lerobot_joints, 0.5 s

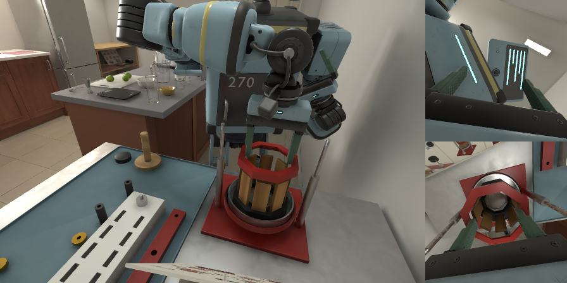R joints 117 18 -103 88 106 -83 87, 479 -56 1090, 0 0 -100, -35 -94 0, 78. L joints -2 12 -10 140 -32 62 -137, 194 113 1234, -18 -58 79, 57 59 56, 110. Torso joints 501. Base. Camera 850 -213 1337, -86 7 -50, 7 100 3
{"right_j1.pos": 117.3, "right_j2.pos": 18.1, "right_j3.pos": -102.6, "right_j4.pos": 87.7, "right_j5.pos": 105.7, "right_j6.pos": -83.2, "right_j7.pos": 87.3, "right_grip.pos": 71, "left_j1.pos": -1.6, "left_j2.pos": 12.1, "left_j3.pos": -10.0, "left_j4.pos": 140.3, "left_j5.pos": -32.2, "left_j6.pos": 62.0, "left_j7.pos": -136.6, "left_grip.pos": 100, "t1.pos": 501.4, "forward.pos": 0.0, "left.pos": 0.0, "turn_left.pos": 0.0}

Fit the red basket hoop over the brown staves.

{"right_j1.pos": 116.4, "right_j2.pos": 18.3, "right_j3.pos": -103.0, "right_j4.pos": 88.3, "right_j5.pos": 104.5, "right_j6.pos": -82.2, "right_j7.pos": 87.7, "right_grip.pos": 73, "left_j1.pos": -1.6, "left_j2.pos": 12.1, "left_j3.pos": -10.0, "left_j4.pos": 140.3, "left_j5.pos": -32.3, "left_j6.pos": 62.0, "left_j7.pos": -136.6, "left_grip.pos": 100, "t1.pos": 501.5, "forward.pos": -0.1, "left.pos": -0.2, "turn_left.pos": 0.0}
